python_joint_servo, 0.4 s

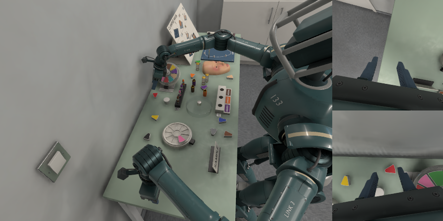R joints 92 33 -96 63 -93 67 -163, 663 -232 900, 34 8 -94, 25 -97 1, 48. L joints 100 67 -88 98 -85 100 -148, 450 368 970, 0 0 -100, 0 -100 0, 47. Torso joints 325. Base. Camera 305 584 1620, 24 -64 -73, -96 -26 -9
right.servo_j([1.611, 0.571, -1.667, 1.096, -1.619, 1.176, -2.850])
right.gripper.move(0.048)
left.servo_j([1.739, 1.164, -1.539, 1.707, -1.480, 1.750, -2.589])
left.gripper.move(0.047)
torso.move(0.325)
base.move(0.000, 0.000, 0.000)

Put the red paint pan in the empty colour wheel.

right.servo_j([1.599, 0.567, -1.669, 1.080, -1.624, 1.163, -2.860])
